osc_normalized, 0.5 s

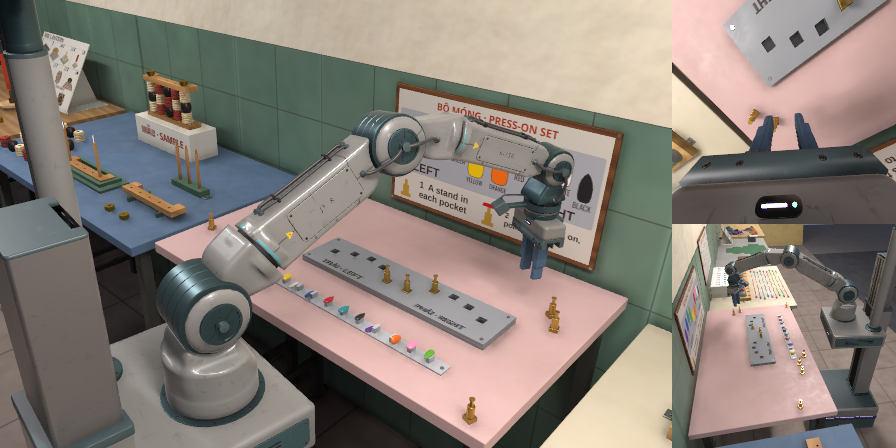R 716 -123 929, -1 0 -100, 39 92 0, 30. Base. Camera -279 -731 1581, 56 69 -45, 78 -63 1

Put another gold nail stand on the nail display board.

[0.157, -0.250, -0.216, 0.002, -0.005, -0.212, 0.45, 0.000, 0.000, 0.000]
